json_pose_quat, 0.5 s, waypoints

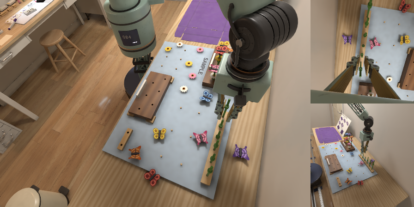R 782 492 959, -1 -1 -100, -33 -94 1, 19. Base. Camera 1092 349 1531, -53 -17 -83, -7 99 -15
{"arm": {"position": [0.782, 0.492, 0.959], "rotation": [0.007, 0.986, -0.169, -0.003], "gripper": 0.019}, "base": [0.000, 0.000, 0.000]}

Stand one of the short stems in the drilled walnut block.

{"arm": {"position": [0.783, 0.491, 0.919], "rotation": [0.001, 0.986, -0.169, 0.000]}}
